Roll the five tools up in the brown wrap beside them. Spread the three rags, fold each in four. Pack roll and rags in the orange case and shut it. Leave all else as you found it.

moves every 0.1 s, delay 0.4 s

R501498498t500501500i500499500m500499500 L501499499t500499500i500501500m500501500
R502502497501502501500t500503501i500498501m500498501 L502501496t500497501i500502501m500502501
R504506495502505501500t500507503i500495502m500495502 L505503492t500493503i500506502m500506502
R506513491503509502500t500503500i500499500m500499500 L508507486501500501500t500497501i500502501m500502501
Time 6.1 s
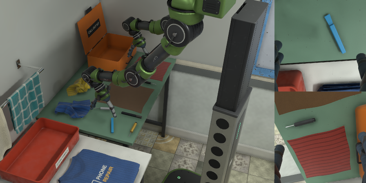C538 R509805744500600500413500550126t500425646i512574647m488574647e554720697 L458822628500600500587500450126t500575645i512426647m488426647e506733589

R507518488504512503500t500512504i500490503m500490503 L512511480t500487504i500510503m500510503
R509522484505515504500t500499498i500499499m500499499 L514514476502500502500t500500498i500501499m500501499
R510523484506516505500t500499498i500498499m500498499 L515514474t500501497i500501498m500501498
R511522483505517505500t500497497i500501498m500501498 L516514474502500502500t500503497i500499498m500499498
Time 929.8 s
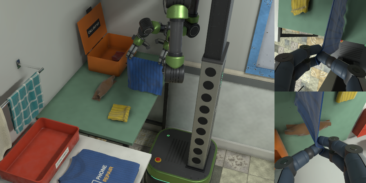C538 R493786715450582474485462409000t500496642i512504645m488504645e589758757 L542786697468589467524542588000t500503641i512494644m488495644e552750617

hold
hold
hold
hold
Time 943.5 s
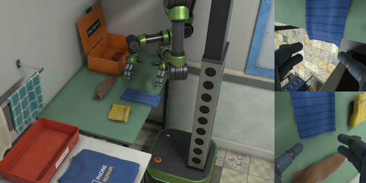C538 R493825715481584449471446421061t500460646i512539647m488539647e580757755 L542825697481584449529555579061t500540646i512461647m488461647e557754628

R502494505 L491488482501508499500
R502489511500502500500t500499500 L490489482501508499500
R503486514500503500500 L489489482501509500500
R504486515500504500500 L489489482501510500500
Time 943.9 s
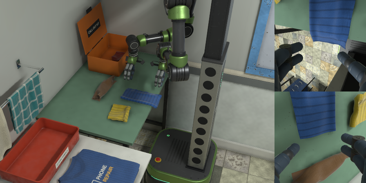C538 R493825715481584449471446421075t500453646i512545647m488545647e580757755 L540823693479584451533554578061t500540646i512461647m488461647e558752624

R505487513500504500500 L487490484501511500500
R505488512500505500500 L485491484501512499500
R506490510500507500500 L481491485501514499500
R508492509500509500500 L478491487502516499500
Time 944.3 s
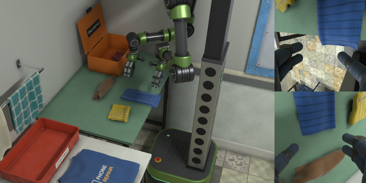C538 R493822718480584450469446422077t500452646i512547647m488547647e581757755 L536819687475585454541552575061t500540646i512461647m488461647e563749617

R510492507499511500500 L475491488502517499500
R513493506499512500500 L473492490502518499500
R515494504499513501500 L472493490501519499500
R516495502499514501500 L471494490501519499500
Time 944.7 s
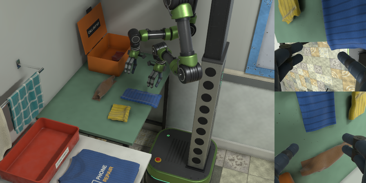C538 R495818723476584451463446424077t500452646i512547647m488547647e585757757 L530816681469587460553550568061t500540646i512461647m488461647e571746614

R516496499499514501500 L470494490501518499500
R516497497499514501500 L470494490500518499500
R516497495499514501500 L469495491500518499500
R516498493499514501500 L469496491500518499500
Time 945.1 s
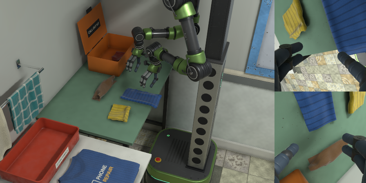C538 R499815724468583455451445433077t500452646i512547647m488547647e593758759 L518813677463588471570547554061t500540646i512461647m488461647e586746621

R517498492499514501500 L468496491500518499500
R519498490499514501500 L469496491500517499500
R521498489499514501500 L469497490500517499500
R522498488498514501500 L470497489500517499500
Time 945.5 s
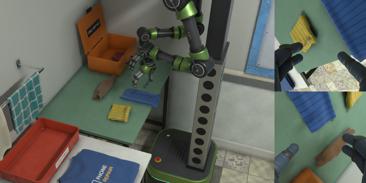C538 R504814723460582460442443441077t500452646i512547647m488547647e598758760 L509811674459589479579546540061t500540646i512461647m488461647e589747630

R522499488498514502500 L471498488500518500500
R522499488498514502500 L473498487500518500500
R522500487499515502500 L475499485500518500500
R523501486499515502500 L476499484500518500500
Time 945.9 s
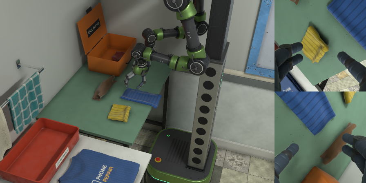C538 R510814720453582467434442453077t500452646i512547647m488547647e604757763 L497810671457590489587544523061t500540646i512461647m488461647e587751641

R523502483499515503500 L477500482499518500500
R524504482498515503500 L478500482499517501500
R525505481498516503500 L479499481500517501500
R525506480499516503500 L480499480500517501500
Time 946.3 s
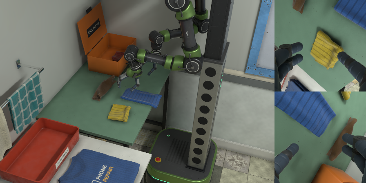C538 R518814716445580475428440466077t500452646i512547647m488547647e609756768 L487810667456590499590544503061t500540646i512461647m488461647e581754649

R525507479499515503500 L480499480500517501500
R525508478499515504500 L481500480499516501500
R523508478499514504500 L481500479500516501500
R522509479499513504500 L482500479500516501500
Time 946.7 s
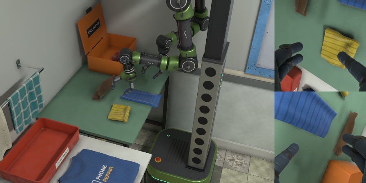C538 R526815709438577485425436482077t500452646i512547647m488547647e609755774 L479810661457590509588544484061t500540646i512461647m488461647e575755653

R521509479499512504500 L484499479500515501500
R521510480500512504500 L485499479500515501500
R520511479500511504500 L486499480500514501500
R520513479500511504500 L487500480500513501500
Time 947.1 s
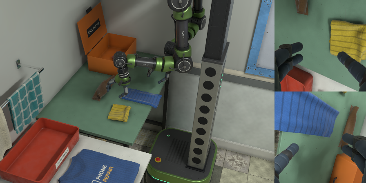C538 R534818702433574496426433496077t500452646i512547647m488547647e604755776 L472810654458589518583545466061t500540646i512461647m488461647e568757656

R519514478500510504500 L488499481500513501500
R519515478500510504500 L490500482500512501500
R518516478500509504500 L493499488
R516517479500509504500
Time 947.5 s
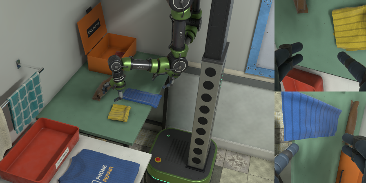C538 R541821694429570507430429506077t500452646i512547647m488547647e598757773 L466810647461589526575546452061t500540646i512461647m488461647e560758656

R514518482501508504500
R512518484501507503500
R508518487501506503500
R505518489500505503500
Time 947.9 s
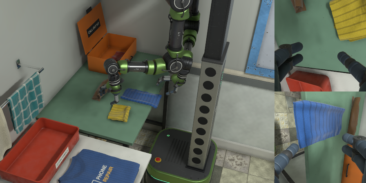C538 R547827686427566516435425514077t500452646i512547647m488547647e594758764 L463810641464588531568547443061t500540646i512461647m488461647e555758655

R502518492500503502500 L501499500
R499517495500502502500
R495517498501502501500
R492517500500502501500
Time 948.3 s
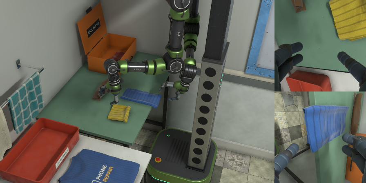C538 R551834681425562524441422519077t500452646i512547647m488547647e592758751 L463810641464588530568547443061t500540646i512461647m488461647e554758655

R490517501500502501500
R488517502
R487516503500501501500
R487515504
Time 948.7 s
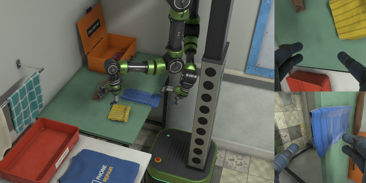C538 R549840679425560526443420520077t500452646i512547647m488547647e591757747 L463810641464588530568547443061t500540646i512461647m488461647e554758655

R491510504500500501500
hold
hold
hold
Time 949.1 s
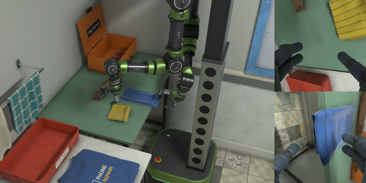C538 R545846680424559528444420520077t500452646i512547647m488547647e590756743 L463810641464588530568547443061t500540646i512461647m488461647e554758655

hold
hold
hold
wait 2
R498500502t500498500i500502500m500502500
